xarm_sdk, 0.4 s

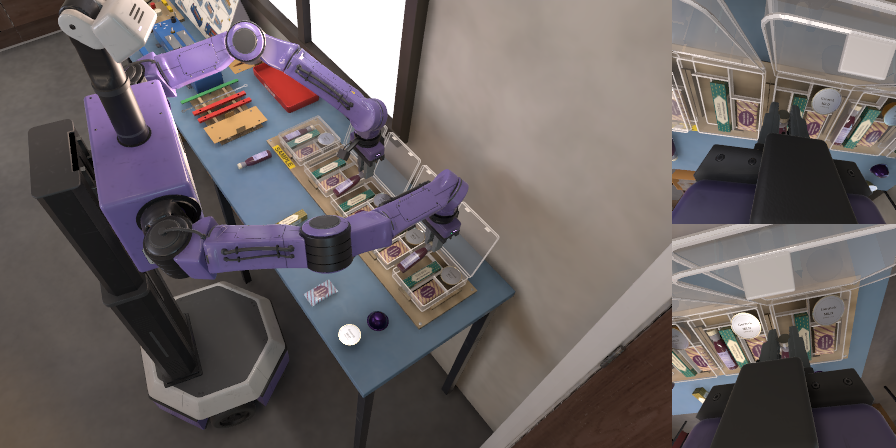R 648 -276 95, 1 1 -100, 21 -98 0, 16. L 583 9 95, 2 1 -100, 21 -98 0, 16. Base. Camera 164 -866 1186, 20 55 -81, 93 -36 -1
right.set_servo_cartesian([647.8, -275.8, 95.0, -179.8, -0.7, 12.3])
right.set_gripper_position(148)
left.set_servo_cartesian([583.4, 9.0, 94.8, -179.8, -1.0, 11.9])
left.set_gripper_position(148)
base.move(0.0, 0.0, 0.0)

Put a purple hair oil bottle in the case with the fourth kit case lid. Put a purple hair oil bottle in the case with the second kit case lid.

right.set_servo_cartesian([649.0, -275.7, 78.0, -180.0, 0.0, 12.3])
right.set_gripper_position(94)
left.set_servo_cartesian([585.1, 10.0, 78.7, -180.0, -0.3, 12.4])
left.set_gripper_position(94)
base.move(-0.1, 0.0, 0.0)
